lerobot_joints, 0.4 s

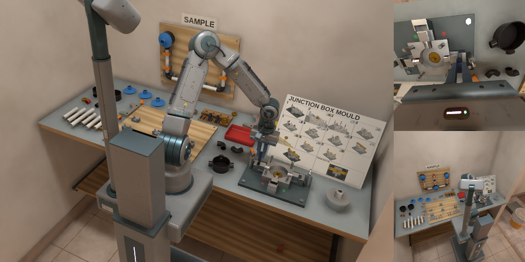R joints -8 35 -59 124 43 45 100, 368 -260 960, -1 0 -100, -1 100 0, 11. Torso joints 559. Base. Camera -770 -468 1868, 74 33 -58, 43 -90 4
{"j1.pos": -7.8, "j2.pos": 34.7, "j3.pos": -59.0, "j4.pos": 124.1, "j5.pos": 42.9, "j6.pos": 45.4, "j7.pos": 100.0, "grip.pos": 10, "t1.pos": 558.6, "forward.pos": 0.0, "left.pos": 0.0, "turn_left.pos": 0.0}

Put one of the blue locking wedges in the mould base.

{"j1.pos": -6.9, "j2.pos": 35.6, "j3.pos": -57.6, "j4.pos": 124.3, "j5.pos": 44.2, "j6.pos": 44.3, "j7.pos": 99.1, "grip.pos": 0, "t1.pos": 558.7, "forward.pos": 0.1, "left.pos": 0.0, "turn_left.pos": 0.0}
